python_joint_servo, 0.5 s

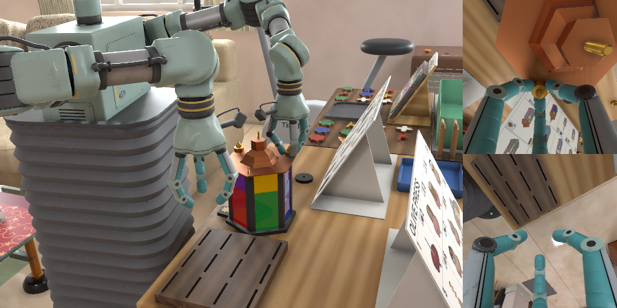R joints 125 67 -120 113 -111 106 -104, 416 -381 1020, 0 0 -100, 39 -92 0, 44, tips 0 -30 147, 26 15 147, -26 15 147. L joints 105 9 -114 86 -97 84 -144, 516 3 945, 0 0 -100, -98 18 0, 20, tips 0 18 146, 16 -9 145, -16 -8 145. Torso joints 358. Base. Camera 664 -1076 1412, -25 88 -40, 97 24 -6
right.servo_j([2.182, 1.168, -2.100, 1.969, -1.932, 1.845, -1.818])
right.gripper.move(0.044)
right.move_thumb(0.000, -0.030, 0.147)
right.move_index(0.026, 0.015, 0.147)
right.move_middle(-0.026, 0.015, 0.147)
left.servo_j([1.839, 0.151, -1.986, 1.492, -1.688, 1.461, -2.514])
left.gripper.move(0.020)
left.move_thumb(0.000, 0.018, 0.146)
left.move_index(0.016, -0.009, 0.145)
left.move_middle(-0.016, -0.008, 0.145)
torso.move(0.358)
base.move(0.000, 0.000, 0.000)

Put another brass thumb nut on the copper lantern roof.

right.servo_j([2.183, 1.170, -2.100, 1.971, -1.932, 1.846, -1.818])
right.gripper.move(0.045)
right.move_thumb(0.000, -0.029, 0.147)
left.servo_j([1.854, 0.156, -1.964, 1.488, -1.688, 1.501, -1.950])
left.gripper.move(0.026)
left.move_thumb(0.000, 0.021, 0.146)
left.move_index(0.018, -0.011, 0.146)
left.move_middle(-0.017, -0.009, 0.145)
